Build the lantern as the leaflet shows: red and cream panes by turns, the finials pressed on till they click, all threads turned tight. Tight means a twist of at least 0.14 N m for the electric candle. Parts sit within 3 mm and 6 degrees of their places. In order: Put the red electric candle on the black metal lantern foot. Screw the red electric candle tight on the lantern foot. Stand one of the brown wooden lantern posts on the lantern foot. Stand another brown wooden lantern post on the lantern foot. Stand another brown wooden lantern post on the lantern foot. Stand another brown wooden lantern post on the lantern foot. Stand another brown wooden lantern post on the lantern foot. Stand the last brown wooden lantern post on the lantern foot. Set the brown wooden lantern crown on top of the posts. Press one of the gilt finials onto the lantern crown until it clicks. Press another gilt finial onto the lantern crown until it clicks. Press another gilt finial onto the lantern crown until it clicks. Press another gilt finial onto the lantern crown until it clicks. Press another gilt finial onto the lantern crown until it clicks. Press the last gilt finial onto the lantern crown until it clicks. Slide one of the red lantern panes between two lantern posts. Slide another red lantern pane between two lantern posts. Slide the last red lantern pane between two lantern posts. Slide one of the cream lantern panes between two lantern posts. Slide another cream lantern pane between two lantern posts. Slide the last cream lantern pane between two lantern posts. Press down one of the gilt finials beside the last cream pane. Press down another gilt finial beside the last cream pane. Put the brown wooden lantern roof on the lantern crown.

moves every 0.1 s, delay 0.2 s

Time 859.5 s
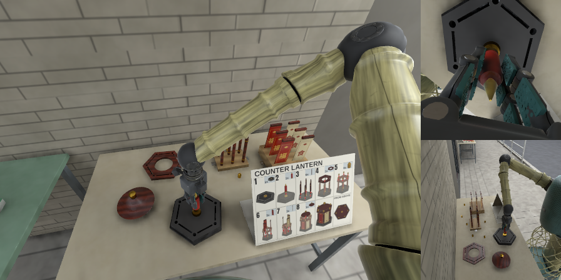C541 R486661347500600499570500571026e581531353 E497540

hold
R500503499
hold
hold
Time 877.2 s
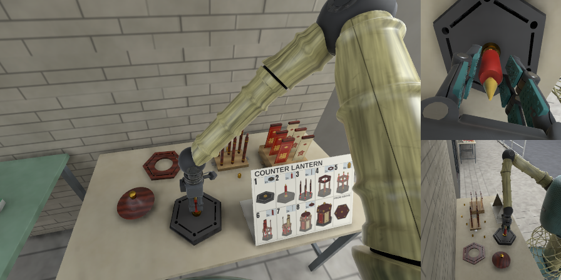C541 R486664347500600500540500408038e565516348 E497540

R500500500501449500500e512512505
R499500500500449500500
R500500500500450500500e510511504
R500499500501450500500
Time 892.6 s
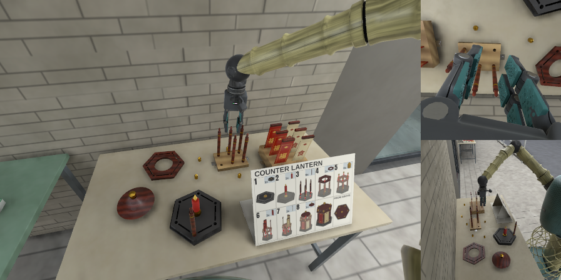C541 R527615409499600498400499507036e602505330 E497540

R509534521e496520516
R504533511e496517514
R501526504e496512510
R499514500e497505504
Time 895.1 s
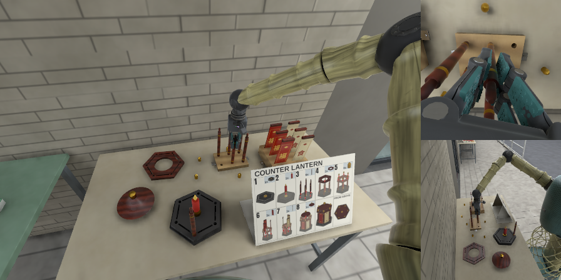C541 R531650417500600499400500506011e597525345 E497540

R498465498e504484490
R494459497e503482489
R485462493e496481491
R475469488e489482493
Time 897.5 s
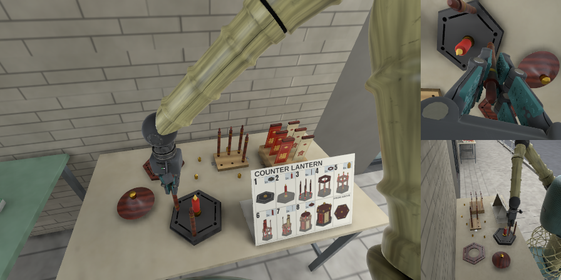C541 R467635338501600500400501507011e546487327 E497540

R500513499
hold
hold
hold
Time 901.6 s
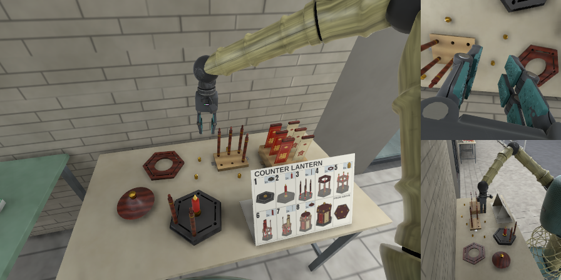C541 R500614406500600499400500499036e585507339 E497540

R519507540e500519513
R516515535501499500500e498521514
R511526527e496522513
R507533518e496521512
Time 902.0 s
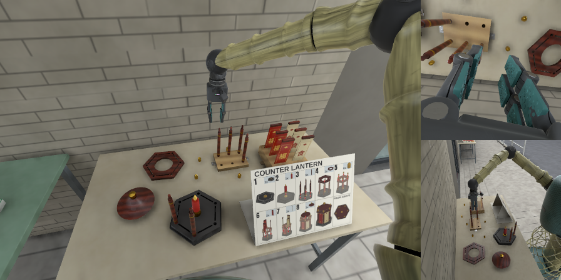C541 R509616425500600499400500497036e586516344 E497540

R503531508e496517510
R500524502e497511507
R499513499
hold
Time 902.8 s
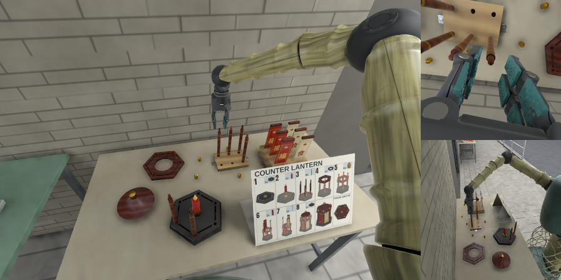C541 R513631432500600499400500496036e584524349 E497540

R499534500e497518509
R499532500
R500528499
R500521499
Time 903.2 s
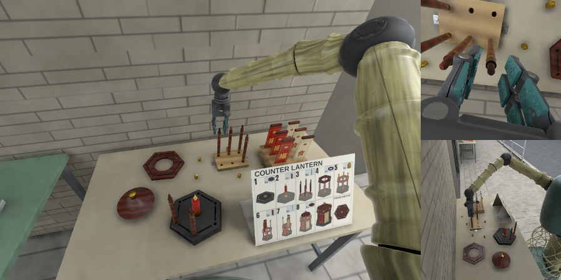C541 R513643432500600499400500497036e583531352 E497540

R499512499
R499503500
hold
R500499500500500500464
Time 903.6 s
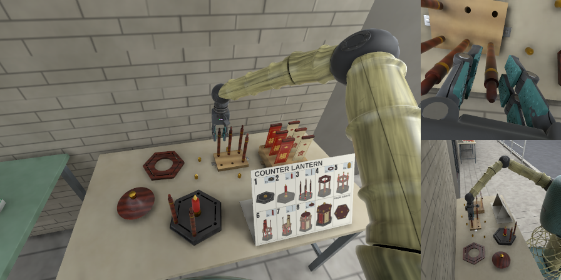C541 R513651431500600499400500496036e582533353 E497540

hold
hold
hold
hold
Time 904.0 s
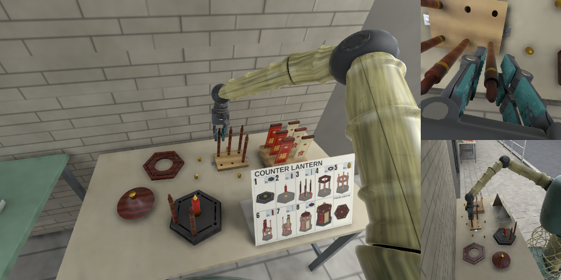C541 R513651432500600499400500496011e582533353 E497540

hold
R500488499
R500476499e505490495
R499464497e507485492
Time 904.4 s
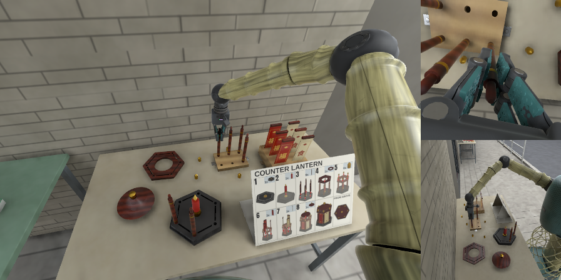C541 R513649431500600499400500496011e582532353 E497540

R499460492e506479489
R499460483e509473485
R498468471e512472483
R497479460e512473482
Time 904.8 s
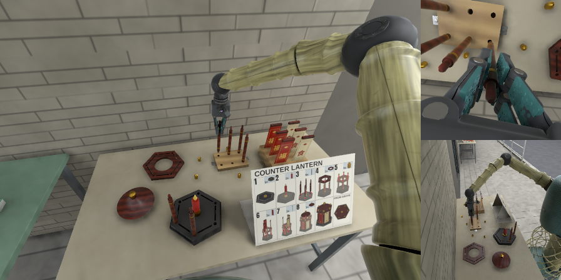C541 R512634429500600500400500496011e586523348 E497540

R496490453e512476482
R496497448e512479483
R496498445e511480483
R497498444e509480482
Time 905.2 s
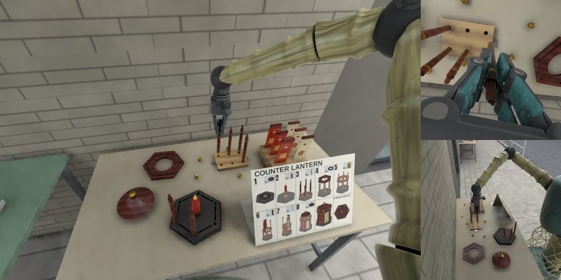C541 R511626408500600500400500496011e591511339 E497540

R496498444e507480483
R496499444e506481483
R496499444e504481483
R496499444e502482484
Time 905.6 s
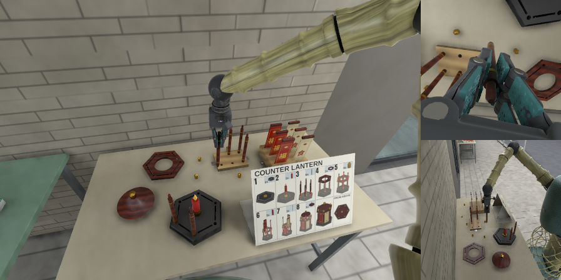C541 R509625383500600500400500496011e594502331 E497540

R496498444e500482484
R496499444e498482484
R496500444e496483485
R496505449e492486489
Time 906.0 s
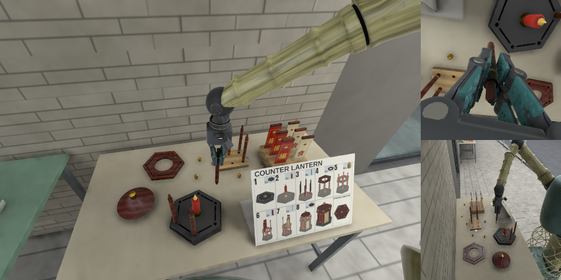C541 R507625359500600500400500496011e594493323 E497540

R497512455e487490494
R497523464e480496503
R497532474e474502512
R498532486e476507515
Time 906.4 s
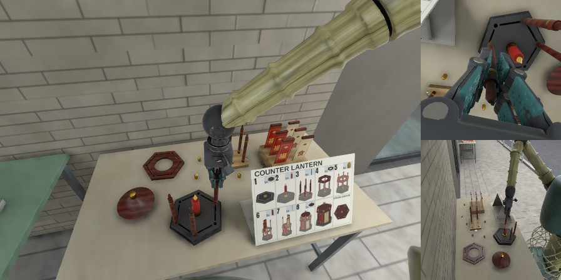C541 R505628341500600500400500497011e588487321 E497540

R500526495499500500500
R501514498
hold
hold
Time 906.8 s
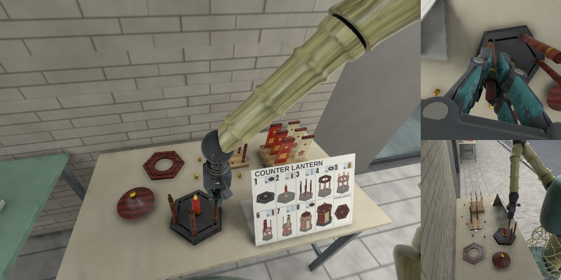C541 R505641335500600499400500497011e580490326 E497540

hold
R500508501
R500516501
R500517501
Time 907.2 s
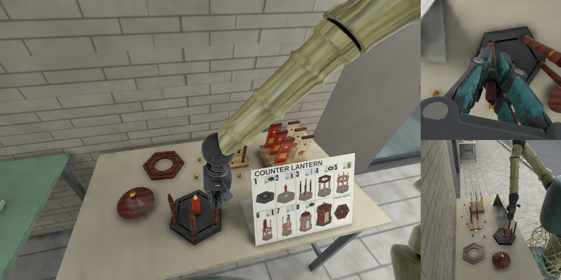C541 R505641335500600499400500497011e578490327 E497540

R500513500e490506508
R500507499e495504505
R500502499
R500502500
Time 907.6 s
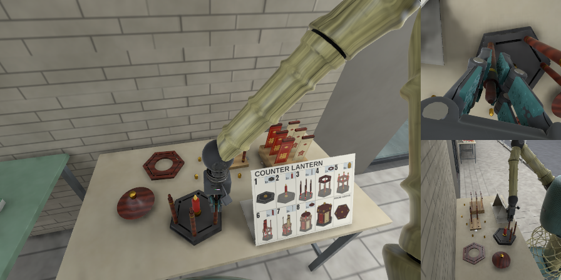C541 R505648335500600499400500497011e574493330 E497540

hold
hold
R500501500
R500501500500500500521
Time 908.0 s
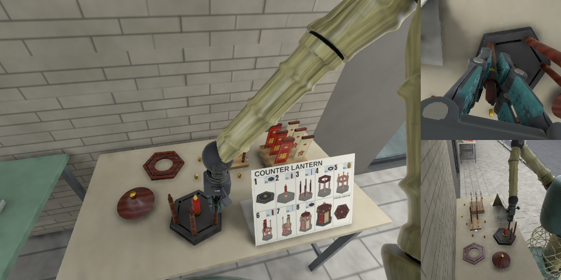C541 R505648335500600499400500497011e574493330 E497540

hold
R500500500
hold
hold
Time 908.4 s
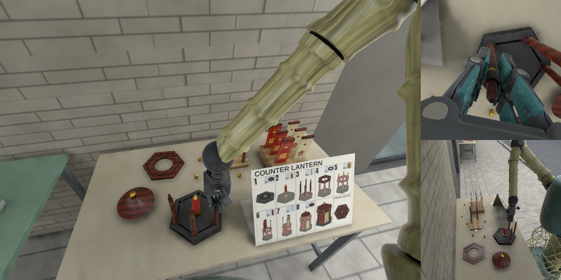C541 R505648335500600499400500497032e574493330 E497540

hold
hold
hold
hold
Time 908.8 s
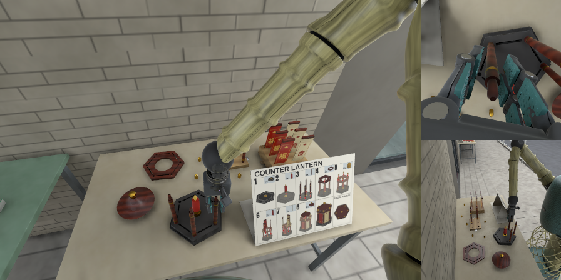C541 R505648335500600499400500497032e574493330 E497540

hold
hold
hold
hold
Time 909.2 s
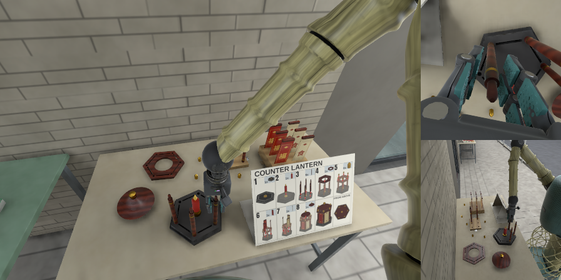C541 R505648335500600499400500497032e574493330 E497540

hold
R500484500
R500467500e524487481
R500456499e532485476
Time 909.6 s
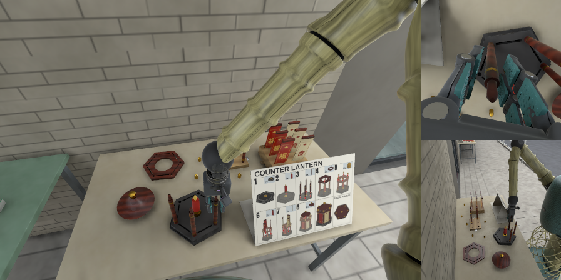C541 R505647335500600499400500496032e576491328 E497540

R501452500e534486474
R502453506500500500500e534489475
R505459513500500500504e532495480
R510468522e530502487
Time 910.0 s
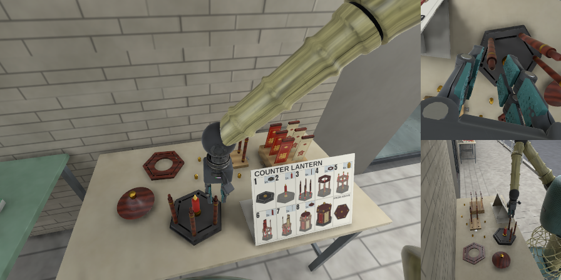C541 R505625337500600500400500497032e591485317 E497540

R514476531e527507493
R518488540e522512501
R520496545e518515506
R521499547e516517508
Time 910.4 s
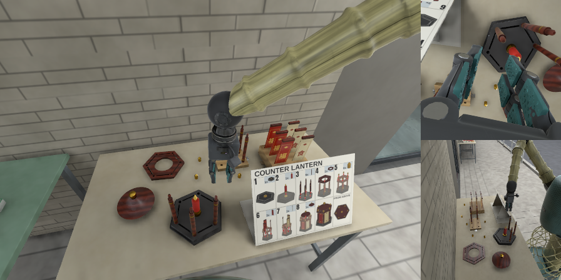C541 R510614347500600499400499496036e603488313 E497540

R521499548e513516508
R522500548e510515509
R522499549e509515510
R521500548e507515510
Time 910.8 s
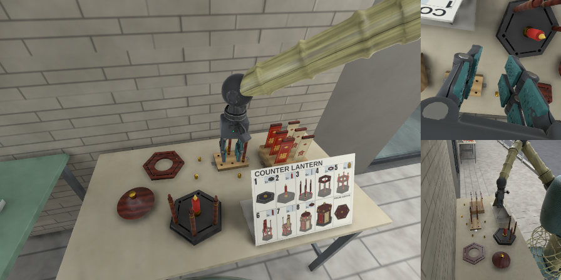C541 R520614368500600498400499496036e610495317 E497540

R521500549e505515511
R522500549501501499500e503516512
R522499549e502515512
R521500547e500515512
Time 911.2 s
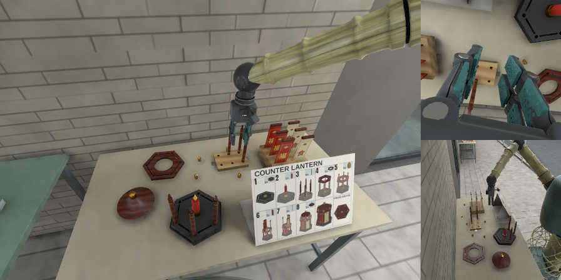C541 R530614389500600498400499497036e613503322 E497540

R520501545e498515513
R518507542e497516515
R516516537
R511527528
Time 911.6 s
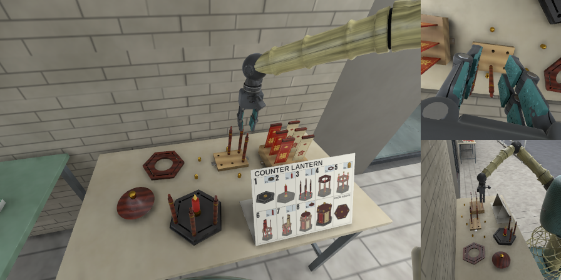C541 R540614409500600498400500497036e613510328 E497540

R507534519501500500500
R503531509e498516511
R500524503e500512507
R499513499
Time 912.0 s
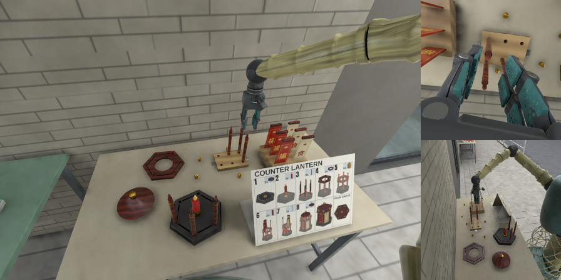C541 R545628420500600498400500497036e611518334 E497540

R499504499
hold
hold
R500513500
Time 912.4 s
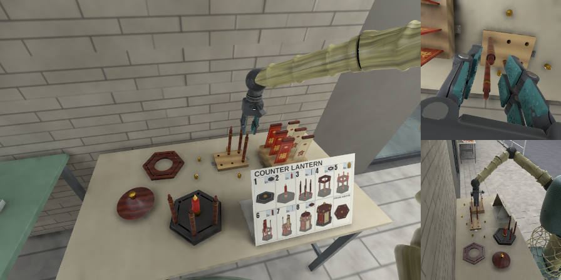C541 R545631420500600499400500497036e611519336 E497540

R500526500
R499533500e497515510
R499533500e498516510
R500528499e498514508
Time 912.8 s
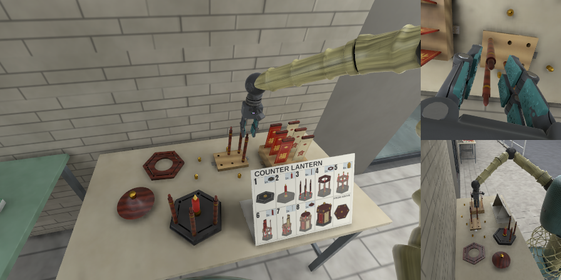C541 R545639420500600499400500497036e609523338 E497540

R500521499
R500512499
R499503500
hold
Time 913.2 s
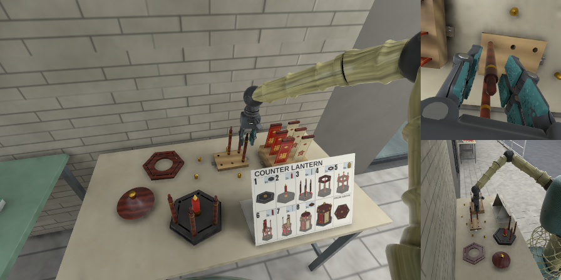C541 R545650420500600499400500497036e608528341 E497540

R500499500500500500464
hold
hold
hold
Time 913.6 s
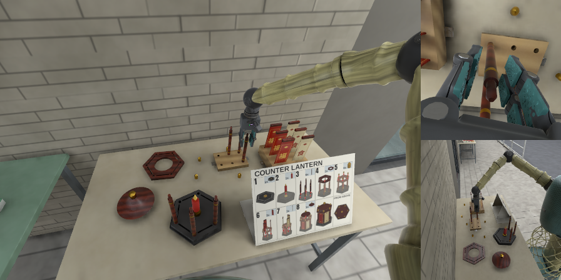C541 R545650420500600499400500497036e608528341 E497540

R499499499
hold
hold
hold
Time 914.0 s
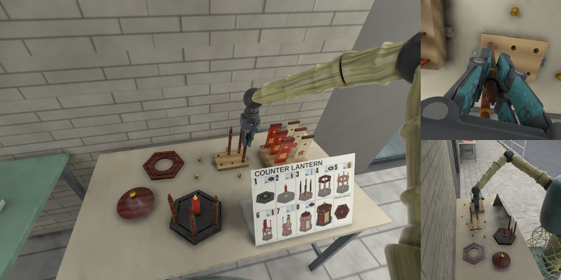C541 R545650420500600499400500497011e608528341 E497540

hold
hold
R500490500
R499478500
R498467498e504485490
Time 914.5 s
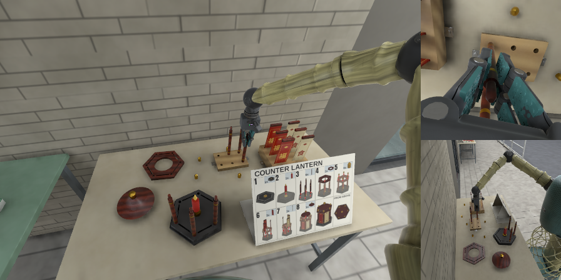C541 R545649420500600499400500497011e608527340 E497540

R496462496e504483489
R489462491e501480489
R481468485e496480490
R472478479e491482493
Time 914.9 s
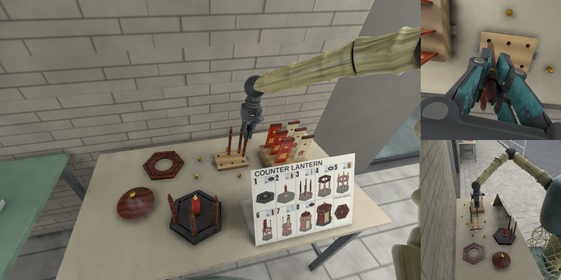C541 R543633418500600499400500497011e609519336 E497540

R467487475e488484496
R464494471e484485499
R461497468e481486500
R459498467e479487501
